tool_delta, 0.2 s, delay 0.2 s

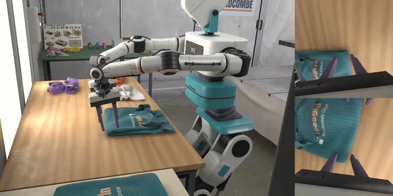R -193 563 1377, 15 99 4, -95 16 -27, 55. L -155 563 1176, 15 99 5, -95 16 -26, 55. Base. Camera 606, 1 34 94, 100 -3 0

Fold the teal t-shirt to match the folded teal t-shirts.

R498500523 L501503522500500500500
